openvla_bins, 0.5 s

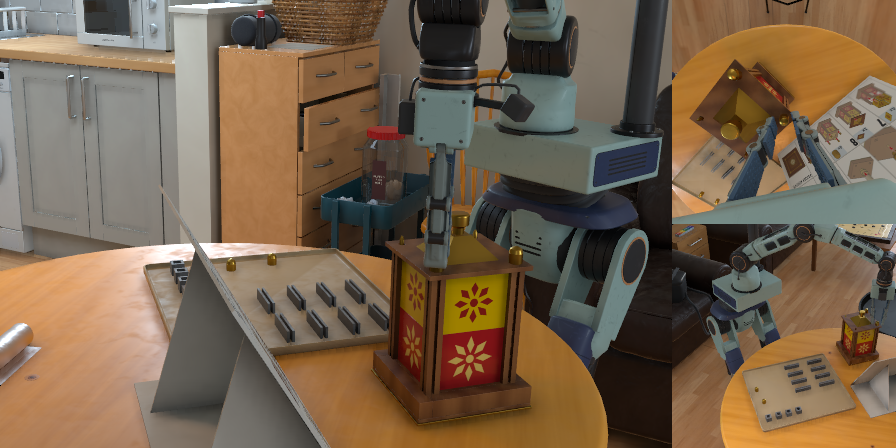R 118 23 1023, -3 96 29, -19 28 -94, 28. Base. Camera 535, 2 -96 -29

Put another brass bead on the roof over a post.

112 91 158 127 137 131 60 128 128 128
